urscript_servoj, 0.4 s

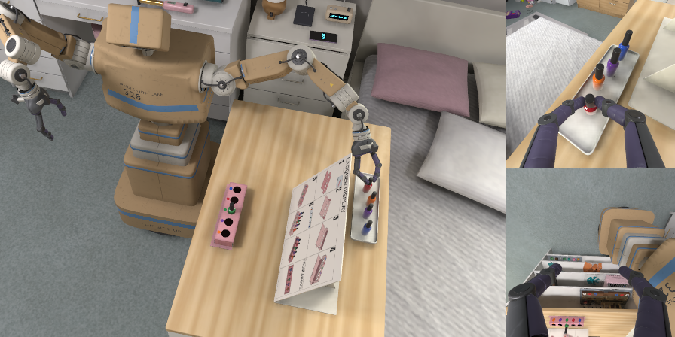R joints 162 32 -125 99 -70 60 -24, 371 -225 161, -2 26 -97, -100 -1 2, 89, tips 0 -53 146, 0 52 147. L joints 34 121 -58 68 -22 28 -156, 291 852 70, 59 39 -71, 55 -84 0, 11, tips 0 13 146, 0 -14 147. Torso joints 267. Base. Camera 1257 553 1404, -57 -6 -82, -19 98 5
servoj([2.8223, 0.5520, -2.1816, 1.7197, -1.2266, 1.0455, -0.4175]) # right
rq_move(76) # right
set_thumb([0.000, -0.053, 0.146]) # right
set_index([0.000, 0.052, 0.147]) # right
servoj([0.5855, 2.1049, -1.0077, 1.1794, -0.3765, 0.4885, -2.7243]) # left
rq_move(234) # left
set_thumb([0.000, 0.013, 0.146]) # left
set_index([0.000, -0.014, 0.147]) # left
set_torso([0.267])
set_base([0.000, 0.000, 0.0000])

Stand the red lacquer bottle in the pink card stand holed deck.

set_index([0.000, 0.053, 0.147]) # right
servoj([0.5903, 2.1302, -1.0014, 1.2080, -0.3857, 0.4850, -2.7148]) # left
rq_move(255) # left
set_thumb([0.000, 0.002, 0.141]) # left
set_index([0.000, 0.003, 0.138]) # left
set_base([0.000, 0.000, 0.0003])
